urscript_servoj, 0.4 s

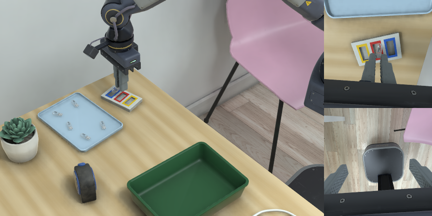R joints -28 38 16 81 -25 77 50, 444 33 273, 0 0 -100, 0 -100 0, 110. L joints 22 49 -21 68 -1 54 47, 508 503 50, 0 -1 -100, 99 -16 0, 8. Torso joints 534. Camera -302 1243 917, 51 -56 -65, -73 -68 2
servoj([-0.4803, 0.6698, 0.2706, 1.4122, -0.4411, 1.3446, 0.8726]) # right
rq_move(0) # right
servoj([0.3779, 0.8548, -0.3622, 1.1856, -0.0117, 0.9377, 0.8242]) # left
rq_move(236) # left
set_torso([0.534])

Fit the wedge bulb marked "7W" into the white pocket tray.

servoj([0.3302, 0.8673, -0.4189, 1.2211, 0.0531, 0.9021, 1.0726]) # left
rq_move(241) # left
